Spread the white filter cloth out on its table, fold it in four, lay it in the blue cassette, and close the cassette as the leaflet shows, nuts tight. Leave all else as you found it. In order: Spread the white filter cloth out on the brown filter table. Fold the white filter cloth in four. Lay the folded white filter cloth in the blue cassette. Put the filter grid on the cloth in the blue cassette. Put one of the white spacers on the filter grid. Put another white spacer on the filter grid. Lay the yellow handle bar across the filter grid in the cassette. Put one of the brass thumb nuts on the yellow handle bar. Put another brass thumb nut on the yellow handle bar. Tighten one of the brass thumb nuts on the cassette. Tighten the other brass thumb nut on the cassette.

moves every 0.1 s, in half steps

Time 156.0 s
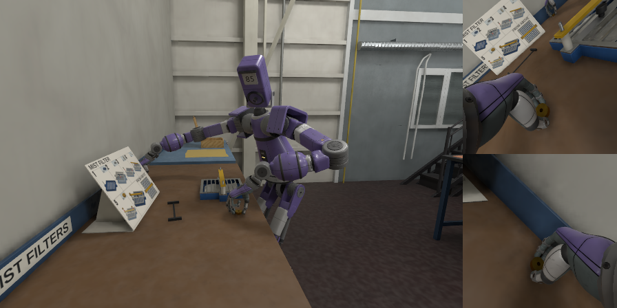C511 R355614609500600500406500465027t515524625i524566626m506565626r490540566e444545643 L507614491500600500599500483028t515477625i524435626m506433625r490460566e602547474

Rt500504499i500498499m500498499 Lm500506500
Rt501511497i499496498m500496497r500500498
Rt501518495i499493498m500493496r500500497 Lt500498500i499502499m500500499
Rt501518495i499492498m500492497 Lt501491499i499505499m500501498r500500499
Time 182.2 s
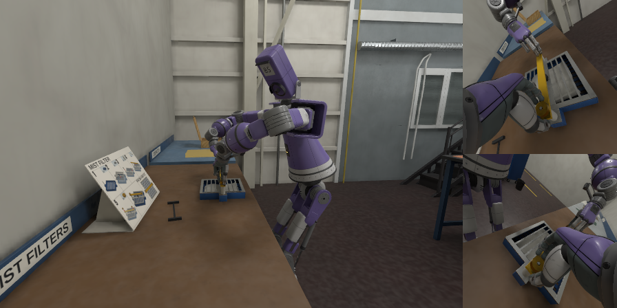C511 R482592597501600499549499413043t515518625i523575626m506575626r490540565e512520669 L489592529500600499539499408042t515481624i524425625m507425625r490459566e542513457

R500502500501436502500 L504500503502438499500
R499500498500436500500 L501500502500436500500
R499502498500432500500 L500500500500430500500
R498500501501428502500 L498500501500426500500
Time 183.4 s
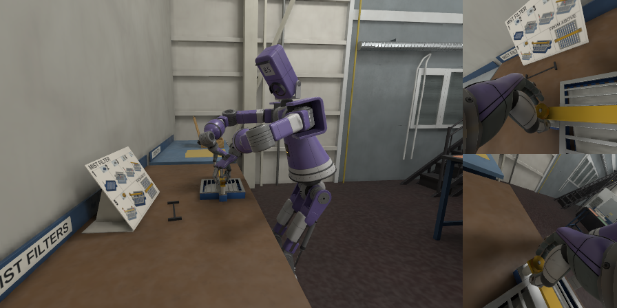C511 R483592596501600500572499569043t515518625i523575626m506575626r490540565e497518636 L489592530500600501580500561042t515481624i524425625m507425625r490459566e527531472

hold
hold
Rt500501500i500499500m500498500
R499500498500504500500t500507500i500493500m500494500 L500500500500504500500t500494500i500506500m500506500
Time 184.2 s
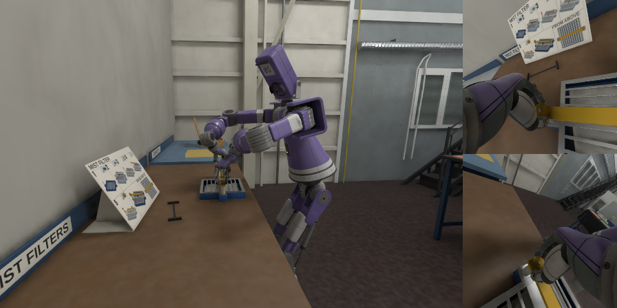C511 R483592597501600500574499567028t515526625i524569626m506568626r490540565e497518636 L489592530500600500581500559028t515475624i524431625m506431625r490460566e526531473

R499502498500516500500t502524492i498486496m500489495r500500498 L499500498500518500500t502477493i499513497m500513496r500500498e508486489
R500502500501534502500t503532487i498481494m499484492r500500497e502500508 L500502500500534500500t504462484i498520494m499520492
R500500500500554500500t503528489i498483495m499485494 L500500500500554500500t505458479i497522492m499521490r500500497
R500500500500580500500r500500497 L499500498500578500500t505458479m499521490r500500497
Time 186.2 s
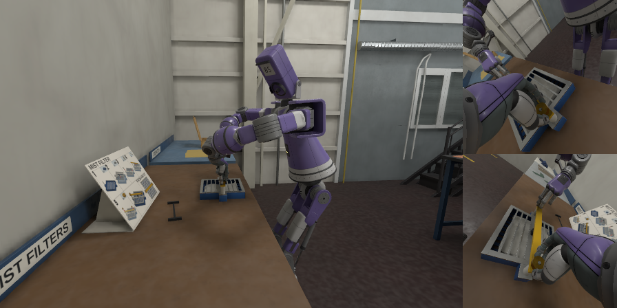C511 R483592597500600500474500403023t514528624i524566625m506566625r490543556e521513678 L489592530500600501464501407023t516472624i524434626m506434625r489457556e532521465

R501500497500564500500t505530488i497483494m500487495 L498500501497564499500t498484495i498509497m500508497
R501500497499564498500t505528489i497485495m499489496 L498500501497564499500t497486496i498508498m500507498
R501502497500570500500t505525491i497487496m500491497 L498502501499572498500t497487497i499507498e453502551
R501500497500576500500t506522493i498489497m500492498 L498502501500578500500t498485495i499508497m500508497
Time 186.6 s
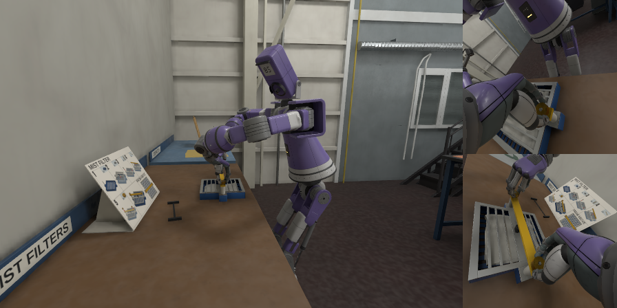C511 R483592597500600500434500425023t513528624i524565625m506566625r490543556e523515680 L489592530501600501425501434024t516473624i524434625m507434625r489457555e524522473

R499500498500586500500t506520494i498490497m501493498 L498502501498584501500t498481494i498510497m499510496
R499500498502594499500t506518494 L498500501498594501500t499480493i498510497e454490566
R499500498503604501500t505517495i499490497m500493497 L498500501498604501500t500474491i498514496m499513495
R498502496503608501500e439536431 L498500501498608501500t500469488i498516495m500515494e460482565
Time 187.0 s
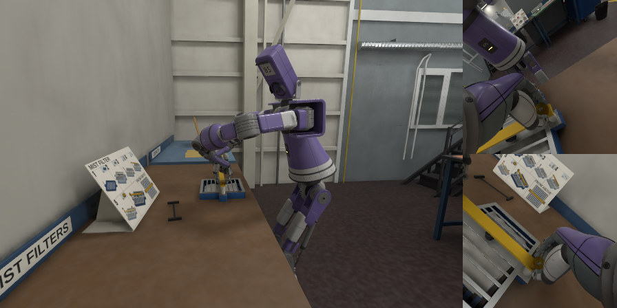C511 R483592597500600500401500483024t514528624i524566625m506566625r490543556e519523676 L489592530500600501400500494023t516472624i525434625m506434625r489457555e515521485

R499500498501608502500t505522493i498488496m500492496 L499500503497606499500
R499500498503606501500t505525492i497487496m500491497e439536410 L499500503497606499500t500471489
R499500498502590499500t506528490i497486496m500489496 L499500503498590501500t500473489i497514495m500514494
R499500498504550498500t506530489i498485495m500488496 L501500502498550501500t500476491i497513496m500513495
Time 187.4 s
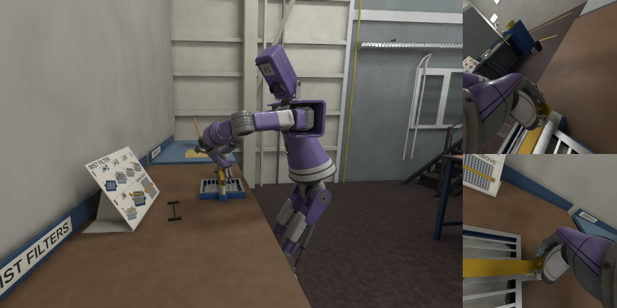C511 R483592597500600499411500546023t514528624i524566625m505567625r490543556e508530660 L489592530501600501417500556022t515472624i525435625m507434625r489457555e511518494

Lt500479493i497512497m499511496
Rt506528490 L498500501498504501500t500480494i497511497m499511496
R499500498t506526490i497486495m500489496
Rt506523492i497487496m500491497 Lt500481494i498510497m500510496
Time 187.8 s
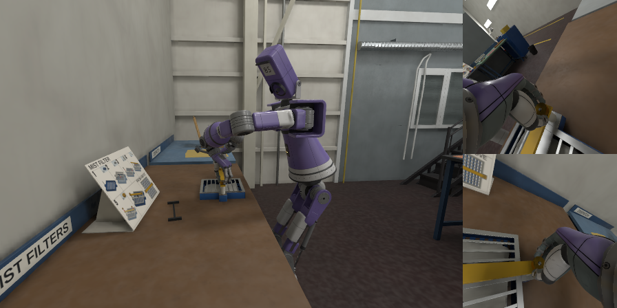C511 R483592597500600500413500549023t514528624i524566625m506567625r490543556e507531658 L489592530501600500419500559023t515472624i524434625m506434625r489457555e511518494

R500500500500498500500t503513496i498493498m500495498 L501500502498498501500t500489497i499506498m500506498
R500500500500494500500t500501500i500499500m500499500 L501500502498494501500t500499500i500501500m500501500
R500500500502484499500t500499500i501500500m500501500 L501500502500482500500t500501500i500499500m500499500e499498498
R500500500502468499500t500499500i501501500m500501500 L501500502500466500500t500501500i500498500m500499500
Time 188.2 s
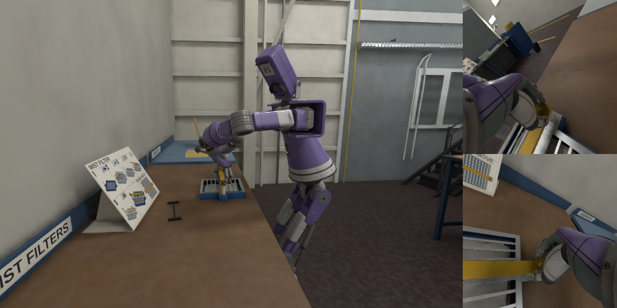C511 R483592596500600500409500542027t514526624i525567626m505568625r490543556e508531659 L489592530501600500414501552027t515474624i524432626m506432626r489457555e511518494

R501500502502446499500t500499500i500502500m500502500e524476544 L501500502500446500500t500502500i500498500m500498500
R501500502500418500500t500498500i500503500m500502500 L500500500500418500500t500502500i500498500m500498500
R501500502499398498500t500492500i500507500m501508500r500499503 L499500498498398501500t500508500i500493500m500493500r500501503
R502504504499390498500t501491500i500506500m501506500r500499505e564462579 L501502497500392500500t500507500i499494500r500501505e530512442
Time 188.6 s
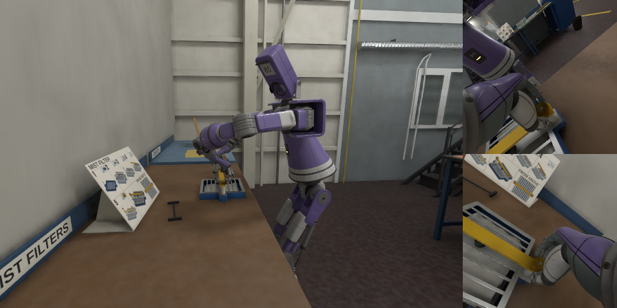C511 R483592596501600501401501485037t514521624i525572626m506574626r490542557e515525671 L489592530500600499400500495037t514479624i524427626m506427626r489458557e513520489

R500500504500390500500t501495500r500499505 L501500497500392500500r501501505
R500500504499394498500i499502500r500499506 L501500497500396500500t501501500r501501505
R499500503497402499500r500499505e518450520 L501500497500402500500r500501505e548500433
R498498501496422500500r500499504 L499500498501422502500r500501505
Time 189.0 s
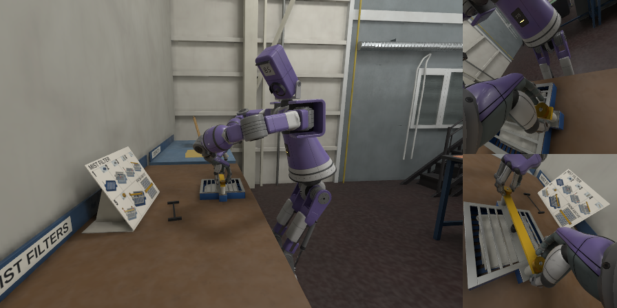C511 R483592597500600501436500424043t515518624i524575626m506576625r490541564e523517680 L489592530501600499427500431042t515482624i523425626m506424626r490459564e521521476

R496498502497436499500 L501500497503436501500r500501503
R496500502500444500500t500501500 L500498500503444501500
R495500503500444500500e485488485 L502500499500444500500e537492464
R496500502500440500500 L502500499500440500500
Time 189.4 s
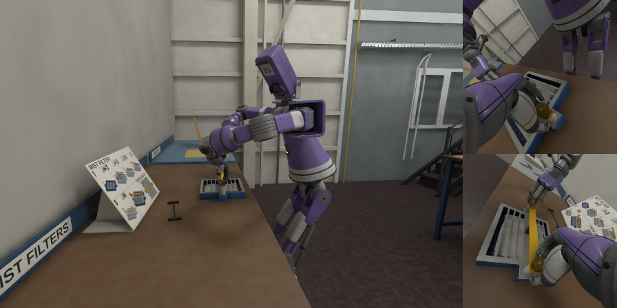C511 R483592597500600500471500404042t515518624i524575626m506576625r490540566e521510678 L489592530501600499461500408042t515482624i523425626m506424626r490460566e529520467

R500500500499436498500 L502500499500438500500
R502502499499434498500 L502500499501436502500
R499500498500426500500 L500500500501428502500e543480467
R499500498498418501500 L500500500500418500500
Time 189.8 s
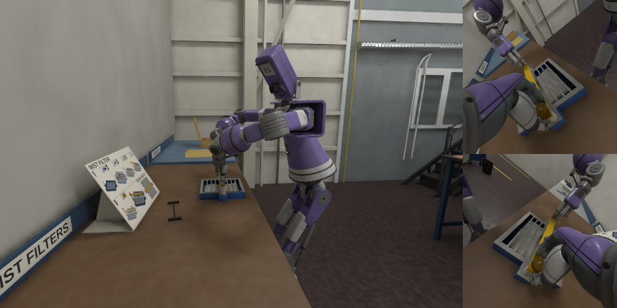C511 R483592597500600500519500402042t515518624i524575626m506576625r490540566e517516675 L489592529500600499509499400042t515482624i523425626m506424626r490460566e538518460

R499500498498416501500 L500500500500418500500e530458479
R500502500499424498500 L503500501500426500500
R500500500500434500500e464506451 L503498501503436501500e520486487
R500500500500438500500 L503498501503438501500
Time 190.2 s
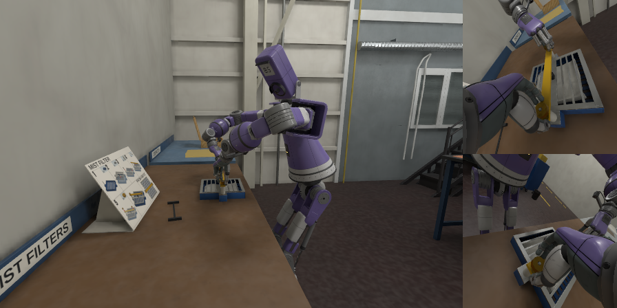C511 R483592597501600499566499424042t515518624i524575626m506576625r490540566e510519665 L489592530500600500556500417042t515482624i523425626m506424626r490460566e543512457

R499500498501434502500 L503502501500434500500
R499500498501430502500 L501500502500428500500
R497500499500428500500e467498440 L498500501500424500500
R498502501502416499500 L497500499500412500500
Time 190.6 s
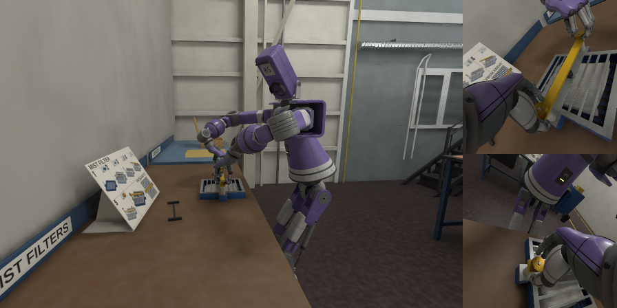C511 R483592597501600499594499465042t515518624i524575626m506576625r490540566e504520655 L490592530501600500589499455042t515482624i523425626m506424626r490460566e545518455

R499500498501400502500 L496500502498400501500
R501500497501392502500e473492426 L496498502499392503500e438538545
R499500498501392502500 L498498501499390503500
R500500500501392502500e485484444 L498500501498390501500e421536573
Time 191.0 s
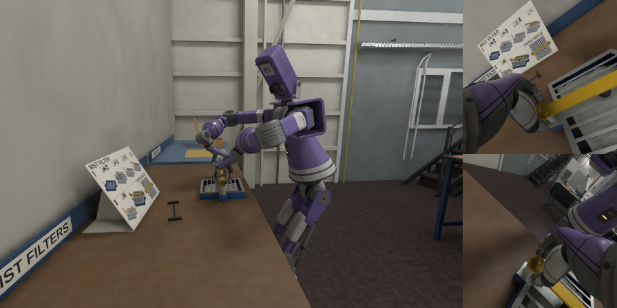C511 R483592597501600499592500539042t515518624i524575626m506576625r490540566e498519641 L489592530500600501596500529042t515482624i523425626m506424626r490460566e535526463

R500500500500396500500 L499502503497394499500
R500500500502430499500 L501500502497430499500
L503502501
R500500500501494502500
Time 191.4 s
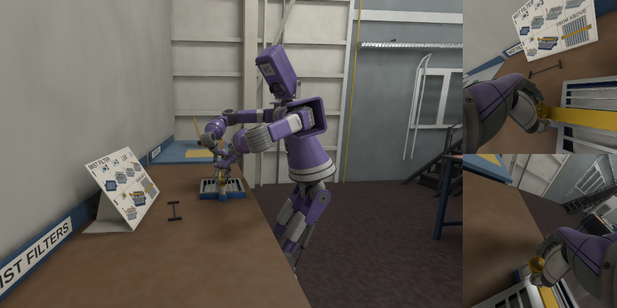C511 R483592597501600500569499573042t515518624i524575626m506576625r490540566e497517635 L489592530500600500576500564042t515482624i523425626m506424626r490460566e526532473

hold
R500500500
R500500500500502500500t500502500i500497500m500497500 Lt500498500i500503500m500503500
R500500500500504500500t500508500i500492500m500492500 L500500500500502500500t500493500i500509500m500508500
R500500500500508500500t500504500i500497500m500497500 L500500500500506500500t500496500i500503500m500503500
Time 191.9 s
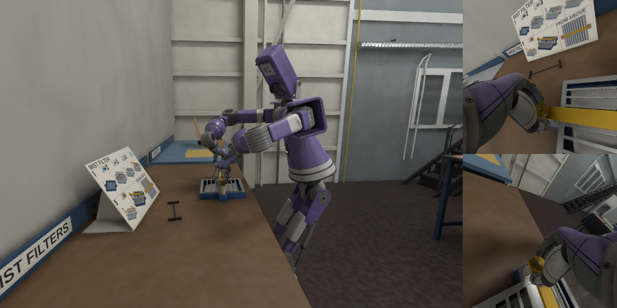C511 R483592597501600500569499572036t515521624i524572626m506572626r490540566e497517635 L489592530500600500577500564036t515479624i523428626m506428626r490460566e526532474

R500500500500510500500t501517496i499492498m500492497r500500499 L500500500500510500500t501483497i499508498m500508497r500500498
R500500500500510500500t500502500i500496500m500496500r500500501 L500500500500510500500t500498500i500505500m500504500r500500501
R500500500500512500500t500497500i500496500m500496500r500500501 L500502500500512500500t499503500i500502500m500504500r500500501
R500500500500516500500t501512497i499494498m500495498r500500499e499496503 L500500500500516500500t500488497i500506498m500505498r500500499e506488490
